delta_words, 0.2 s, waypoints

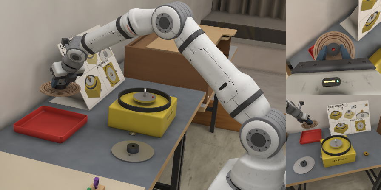R -266 598 1536, -37 76 53, 82 -1 58, 44. Camera 1597, 3 38 93, 100 -7 0

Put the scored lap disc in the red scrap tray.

R left 23 down 43 near 5 ccw 2 tipleft 1 close 12
